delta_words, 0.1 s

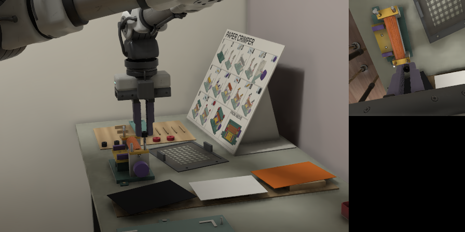R -75 358 1178, -1 100 0, 97 1 23, 13. Base. Camera 1191, -1 27 96, 100 3 0

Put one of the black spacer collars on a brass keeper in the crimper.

R down 5 away 1 tipaway 0 close 3 B500500500
